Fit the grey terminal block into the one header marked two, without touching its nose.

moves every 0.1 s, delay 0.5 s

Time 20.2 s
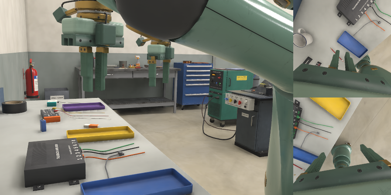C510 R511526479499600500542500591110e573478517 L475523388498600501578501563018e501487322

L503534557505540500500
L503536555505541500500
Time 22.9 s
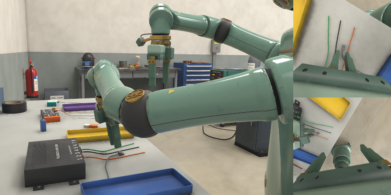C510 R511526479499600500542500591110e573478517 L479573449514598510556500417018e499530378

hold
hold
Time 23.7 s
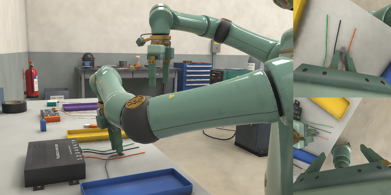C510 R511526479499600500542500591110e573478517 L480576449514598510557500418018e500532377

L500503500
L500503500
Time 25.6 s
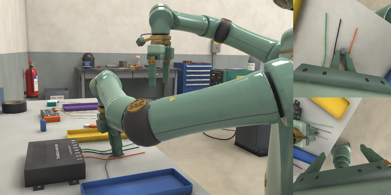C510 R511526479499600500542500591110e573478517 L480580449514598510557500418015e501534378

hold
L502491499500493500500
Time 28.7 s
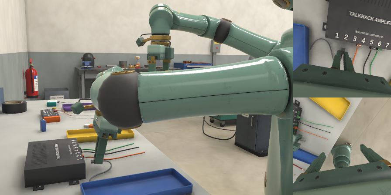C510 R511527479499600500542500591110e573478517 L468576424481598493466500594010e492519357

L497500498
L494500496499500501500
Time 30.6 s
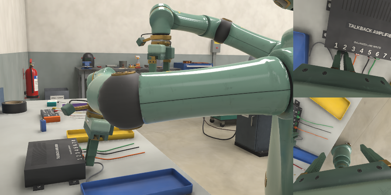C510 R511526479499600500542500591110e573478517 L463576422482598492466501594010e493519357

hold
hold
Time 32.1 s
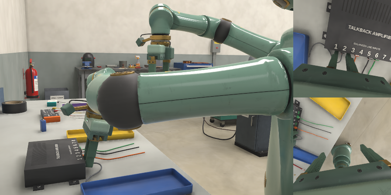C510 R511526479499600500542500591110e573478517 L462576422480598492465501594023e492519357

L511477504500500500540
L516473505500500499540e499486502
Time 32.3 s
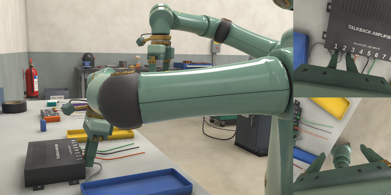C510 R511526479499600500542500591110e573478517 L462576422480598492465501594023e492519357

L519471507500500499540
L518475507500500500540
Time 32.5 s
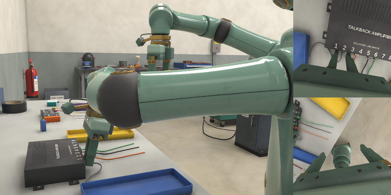C510 R511526479499600500542500591110e573478517 L463574422480598492465501594023e492518357

L516481506500500500525
L510490503
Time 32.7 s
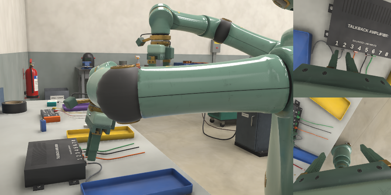C510 R511526479499600500542500591110e573478517 L465569423480598492465500594044e492515357

hold
hold
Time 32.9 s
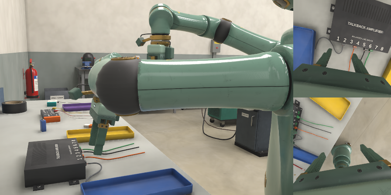C510 R511526479499600500542500591110e573478517 L469563424480598492465500594084e492512357

hold
hold
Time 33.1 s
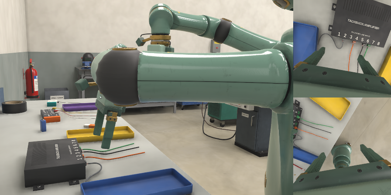C510 R511526479499600500542500591110e573478517 L472559426480598492465500594109e492508358

hold
hold
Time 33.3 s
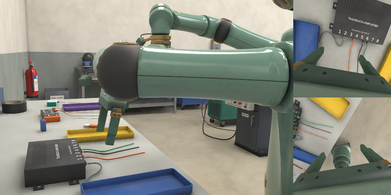C510 R511526479499600500542500591110e573478517 L473558426480598492465500594109e492507358

hold
hold
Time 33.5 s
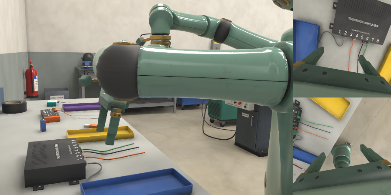C510 R511526479499600500542500591110e573478517 L473558426480598492465500594109e492507358

hold
hold
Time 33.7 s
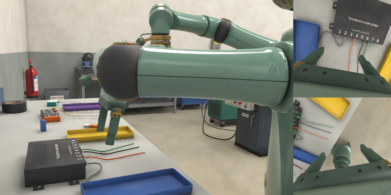C510 R511526479499600500542500591110e573478517 L473558426480598492465500594109e492507359

hold
hold
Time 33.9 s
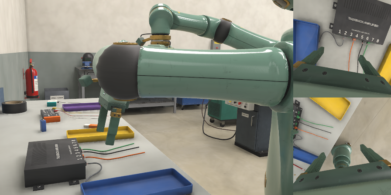C510 R511526479499600500542500591110e573478517 L473558426480598492465500594109e492507359

hold
hold
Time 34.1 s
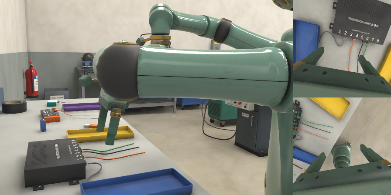C510 R511526479499600500542500591110e573478517 L473558426480598492465500594109e492508359

done
